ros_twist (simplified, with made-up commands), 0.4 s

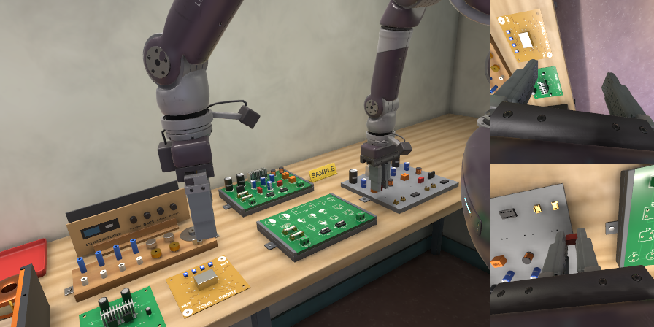R 311 -361 49, -1 -1 -100, 56 83 -1, 17. L 494 178 235, 0 0 -100, -59 81 0, 94. Base. Camera 205 538 482, 47 -81 -36, -88 -46 -11

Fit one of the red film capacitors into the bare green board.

right_twist: {linear: {x: 0.124, y: 0.187, z: -0.001}, angular: {x: -0.01, y: -0.01, z: 0.00}}
right_gripper: {position: 0.000}
left_twist: {linear: {x: 0.000, y: 0.000, z: 0.000}, angular: {x: 0.00, y: 0.00, z: 0.00}}
left_gripper: {position: 0.094}
cmd_vel: {linear: {x: 0.000, y: 0.000}, angular: {z: 0.000}}
